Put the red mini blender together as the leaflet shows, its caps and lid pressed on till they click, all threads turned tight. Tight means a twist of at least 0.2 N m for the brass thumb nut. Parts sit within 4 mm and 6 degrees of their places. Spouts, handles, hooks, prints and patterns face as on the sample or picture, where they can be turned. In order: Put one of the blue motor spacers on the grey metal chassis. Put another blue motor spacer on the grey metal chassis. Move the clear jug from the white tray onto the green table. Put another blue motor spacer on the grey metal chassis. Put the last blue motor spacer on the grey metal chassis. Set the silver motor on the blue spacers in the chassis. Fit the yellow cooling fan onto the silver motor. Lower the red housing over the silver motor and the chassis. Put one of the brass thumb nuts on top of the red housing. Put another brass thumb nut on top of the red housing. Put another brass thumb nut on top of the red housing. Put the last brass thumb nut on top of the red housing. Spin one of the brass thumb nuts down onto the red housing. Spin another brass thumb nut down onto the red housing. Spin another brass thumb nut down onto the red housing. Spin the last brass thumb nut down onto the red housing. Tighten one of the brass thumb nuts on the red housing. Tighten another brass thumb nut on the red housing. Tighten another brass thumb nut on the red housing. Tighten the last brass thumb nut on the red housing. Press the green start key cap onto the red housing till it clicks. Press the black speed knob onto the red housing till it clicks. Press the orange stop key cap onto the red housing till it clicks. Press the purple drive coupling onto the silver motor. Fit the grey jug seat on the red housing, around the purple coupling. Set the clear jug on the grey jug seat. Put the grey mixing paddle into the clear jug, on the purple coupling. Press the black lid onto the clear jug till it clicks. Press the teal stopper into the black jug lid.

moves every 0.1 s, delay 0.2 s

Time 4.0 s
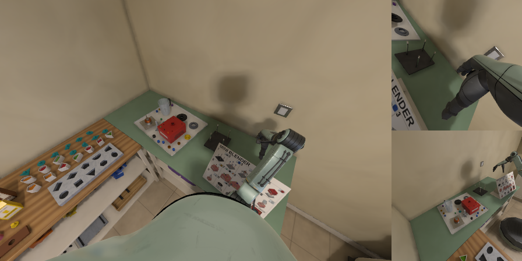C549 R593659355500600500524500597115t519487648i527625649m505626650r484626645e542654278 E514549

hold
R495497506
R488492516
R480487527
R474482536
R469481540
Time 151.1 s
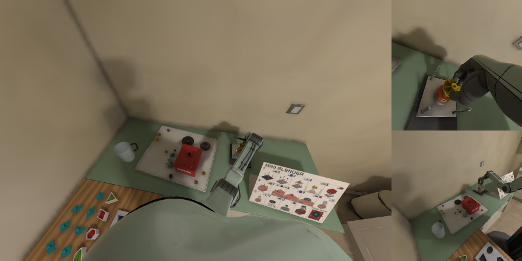C549 R593704390499600504551497586027t520533648i531581651m507576647r487552567e531649290 E471549

R500521500
R500520500
R500515500
hold
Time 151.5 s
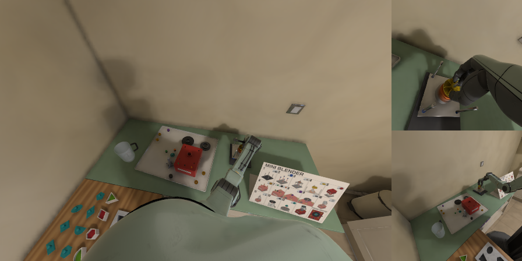C549 R593710390499600504551497586027t520532648i531581651m507576647r487552567e531649290 E471549

hold
R500506500t502526491i498485495m500494498r500499501
R500500499t501515496i499492497m500499500r500498505
R500493500t500502500i500499499m501505502r500499506
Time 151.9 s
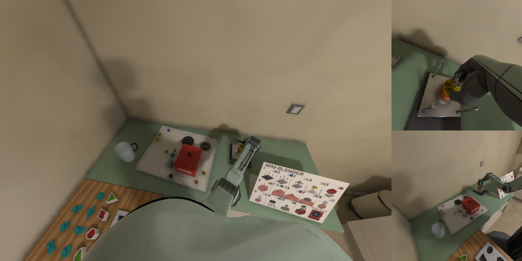C549 R593711390499600504551497586027t520532648i530580650m507575647r487552568e531649291 E471549

R500484500t500497501i500502500m501507503r500497509
R500472500m500507502r500498508
R499468499m500503501
R500474500t500499500
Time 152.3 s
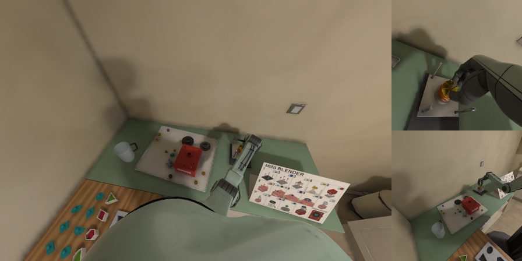C549 R592706389499600504551497586031t520532649i530581650m508581650r487549576e530649289 E471549

R500482501
R500491500
hold
hold
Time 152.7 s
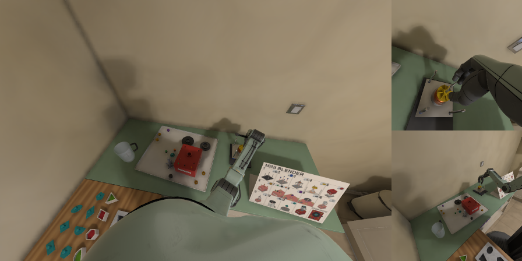C549 R592696389499600504551497586034t520530649i530583650m508583650r487548580e531649290 E471549

hold
hold
Rt500495501i500506502m499495497
Rt499483502i497520503m498480483
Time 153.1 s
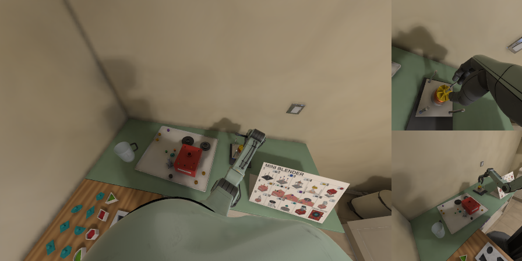C549 R592696389499600504551497586034t520530649i530583650m508583650r487548580e531649290 E471549

Rt500468501i494533500m499472463
Rt500465498i494533497m501478452
Rt501474496i493522495m501491461
Ri494510497m501497482
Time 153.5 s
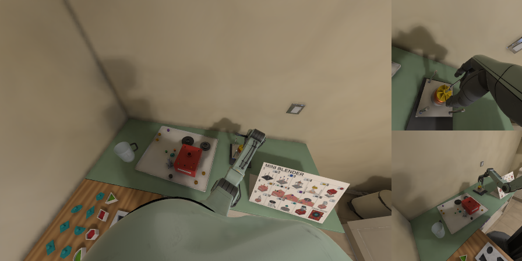C549 R592696389499600504551497586059t519505651i526610652m507557621r487548580e531649290 E471549

Ri496503499m500499493
Rm500500496
hold
R496500499t500508501i500497501
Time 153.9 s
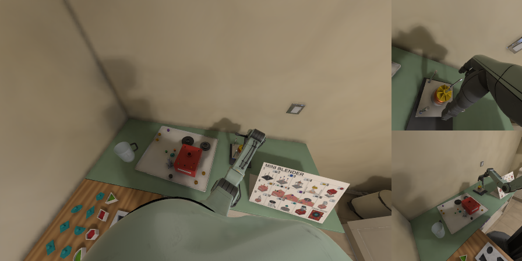C549 R592696389499600504551497586083t520487647i519626648m508552592r487548580e531649290 E471549

R487500498500499500500t500511501i500495501
R475501497t500513501i500492501
R464502495499498500500t499511500i500491500
R458502493499497500500t499511500i500494499
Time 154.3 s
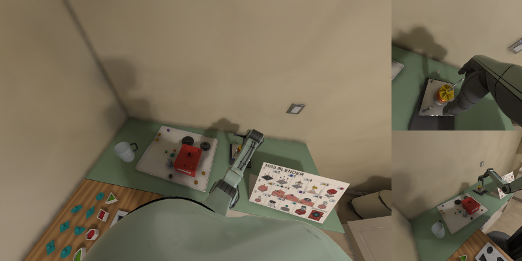C549 R588696388499600504550497586070t520496649i520618650m508552590r487548580e529650289 E471549

R456502493500497500500t500510499
R456502493500497500500t500510494i500496499
R457503493499497500500t501511487i500493500
R456503493499497500500t502510483i500490495
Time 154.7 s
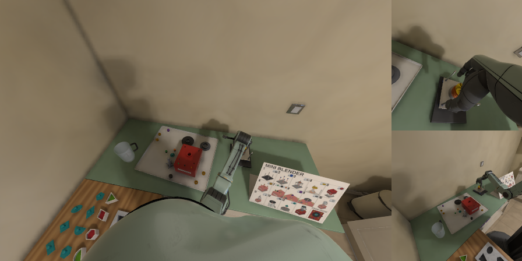C549 R570697385499600504547497588052t520510648i520609650m508552589r487548580e520657283 E471549

R456502493499497500500t501505489i500489489
R456502493499497500500t501503493i501490485
R456502494499497501500t500502496i501495491
R456502493499497501500t501506497i500498504m500500499r500500499
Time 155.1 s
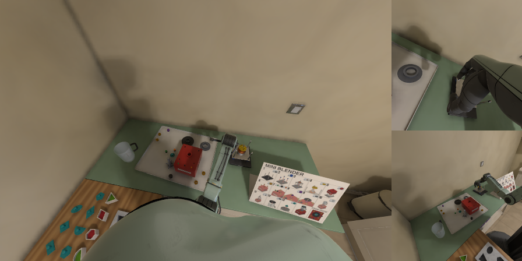C549 R551697382500600503543498590033t521521632i520595642m508552589r487548580e510662276 E471549

R456503493499497500500t500500499i499503502m501500500r500500501
R456503493499497500500t500499501i501498494r500500501
R456502493t500504502i501492496m500500499r500500498
R456502493500497501500t501513499i502484496m500499496r500500496
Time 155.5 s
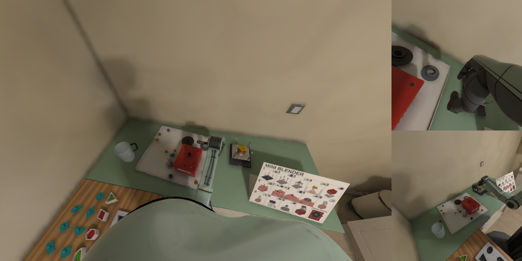C549 R531699379500600502539499592029t522524628i520593639m508552589r487548580e503664269 E471549

R457502494500497500500t502517494i503483495
R456502494499497500500i502488495m500500496r500500496
R456502493499497501500t499491501i499509497m500501504r500500503
R457503493499497501500t499483504i498516500m500500503
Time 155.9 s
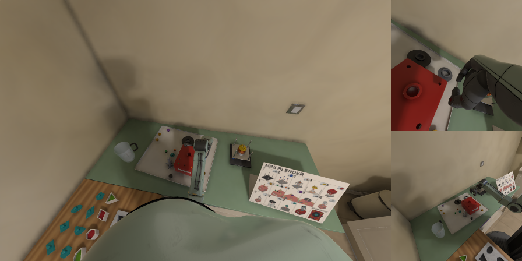C549 R512699376501600501536499593006t523538626i524575631m508551586r487548576e497666264 E471549

R458502493499497500500m500501504
R465505494
R479511497500498501500
R491513499
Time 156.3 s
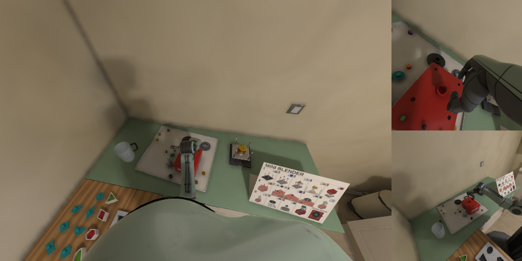C549 R493700373501600500532500595028t522524629i522589630m508552589r487548579e494667261 E471549

hold
R501501500500500500500
hold
hold
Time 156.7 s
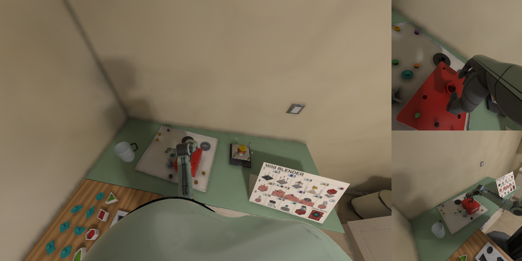C549 R489704372500600500531500595029t522523629i522589630m508553589r487548580e493667259 E471549

R499507500
R500514501500501501500
R500516500
R500513500
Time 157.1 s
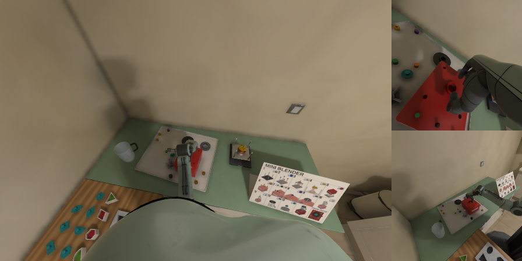C549 R489706372500600500531500595029t522523629i522589630m508553589r487548580e493667259 E471549

R500511500
R500509500
hold
hold
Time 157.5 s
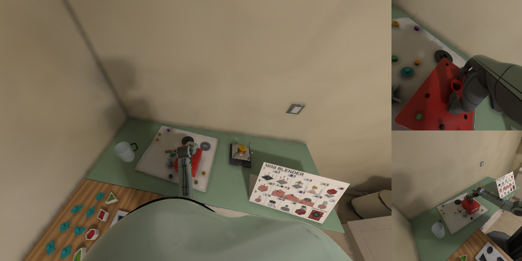C549 R489712373499600500531500595029t522523629i522589630m508553589r487548580e493667258 E471549

hold
R500501500t500503500i501497500
Rt500506500i501493500
Rt500509500i501490500
Rt500509500i501489500
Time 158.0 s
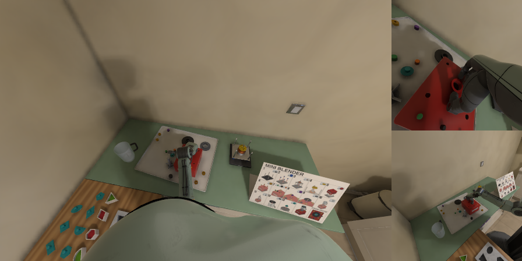C549 R489713373499600500531500595027t522524629i522588630m508553589r487548580e493667258 E471549

R500500500t500499499i499500500
Rt501509496i502491496m500499498r500500498
Rt502521491i504481489m500499496r500500496
Rt503529488i505474485
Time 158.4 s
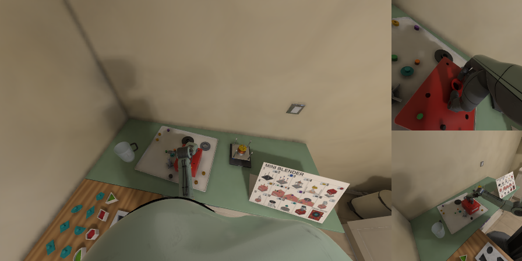C549 R489713373499600500531500595021t522527629i523582630m508553589r487548579e493667258 E471549

Ri505474486m500500496r500500496
Rt502529488i503472485m500500496r500500497
Rm500500496r500500497
Rt506529487m500500496r500501497
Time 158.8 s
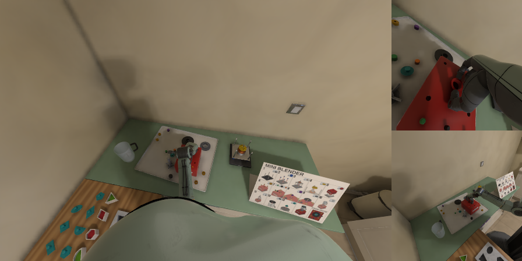C549 R489713373499600500532500595019t521529628i526582630m508552584r487548574e493667258 E471549

R500497500
R500492500m500500496r500501497
R500485500
R500481500m500501497r500501497
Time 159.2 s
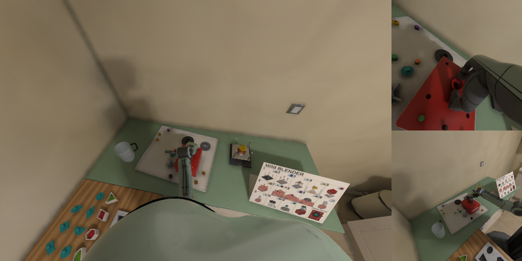C549 R489712372499600500531500595019t522529629i523582630m508552580r487549571e493667258 E471549

R500482500
hold
Rm500501499r500501499
hold
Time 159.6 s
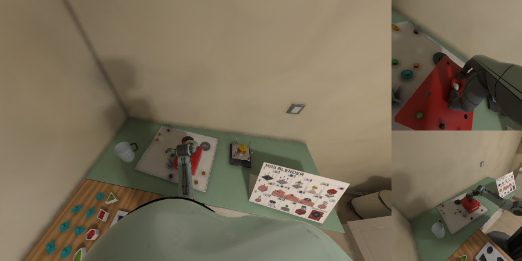C549 R489705372500600500531500595019t523529629i523582630m508553576r487550568e493667259 E471549

hold
R500487500
R503474500
R514466503
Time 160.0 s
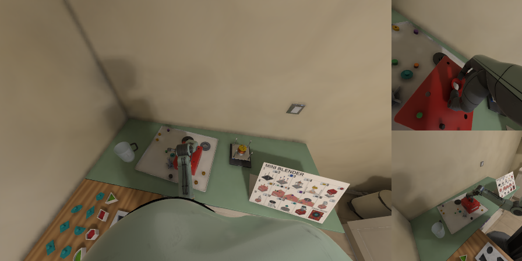C549 R489705372500600500531500595019t523529629i523582630m508554575r487551567e493667259 E471549

R527465505499499500500
R539471506499498500500
R547480508499498499500
R550485508
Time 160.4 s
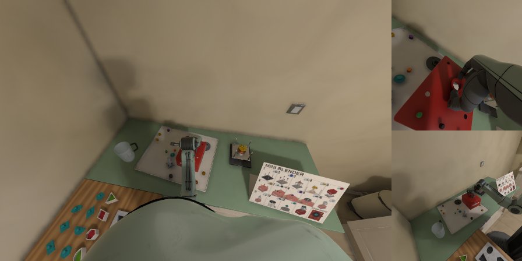C549 R498691374500600500530500595019t523529629i523582630m508554575r487551567e494666263 E471549

R549485508500499500500
R548485508500498500500
R548485508499498499500
R549485508499498499500
